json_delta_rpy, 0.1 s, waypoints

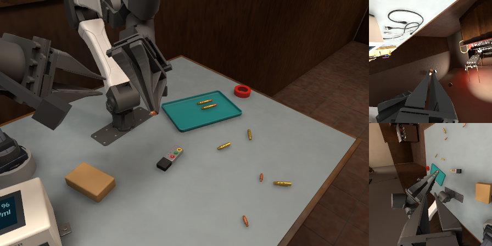R 286 81 325, 1 87 -50, 11 -50 -86, 19. L 308 174 246, 68 -68 -29, 72 54 44, 6. Camera 584 -111 527, -46 64 -62, 79 62 5

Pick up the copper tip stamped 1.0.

{"right": {"position": {"x": 1.2, "y": 1.3, "z": -0.2}, "rotation": {"roll": -0.1, "pitch": -0.5, "yaw": 0.5}, "grip": 0.33}, "left": {"position": {"x": -11.2, "y": -12.9, "z": 32.9}, "rotation": {"roll": 6.6, "pitch": -15.4, "yaw": -9.9}, "grip": 0.03}}
